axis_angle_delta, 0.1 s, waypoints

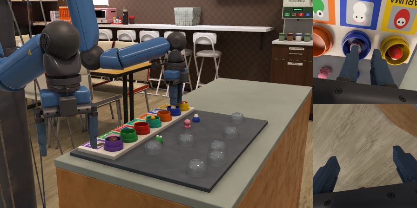R 515 -251 940, 0 0 -100, 56 83 0, 94. L 399 391 874, 1 0 -100, 0 100 0, 24. Base. Camera 1062 -728 1226, -54 80 -27, 83 56 -1

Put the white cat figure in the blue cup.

right position: 0.0 0.0 0.0; rotation: 0.20 -0.68 0.70 0.5
left position: 0.1 -1.1 0.5; rotation: -0.56 0.03 -0.83 0.4
base: -0.1 0.1 0.0
